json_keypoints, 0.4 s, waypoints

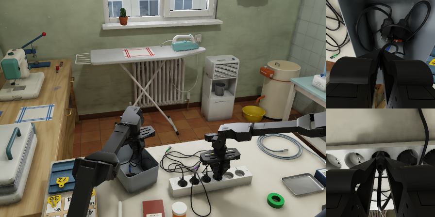R 384 -117 52, 0 0 -100, 7 100 0, 13. L 544 165 104, 6 -3 -100, -15 99 -4, 0. Camera -299 346 789, 83 -28 -48, -32 -95 1
{"right": {"points": [384.5, -117.3, 171.7, 382.9, -133.7, 51.7, 385.4, -100.6, 51.7]}, "left": {"points": [537.2, 169.0, 224.2, 542.7, 174.9, 104.1, 545.7, 155.2, 104.9]}}

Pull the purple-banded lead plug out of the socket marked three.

{"right": {"points": [384.2, -117.0, 171.7, 383.1, -129.2, 51.8, 385.1, -105.4, 51.7]}, "left": {"points": [555.1, 180.2, 200.8, 557.4, 180.0, 80.4, 574.0, 169.0, 82.4]}}
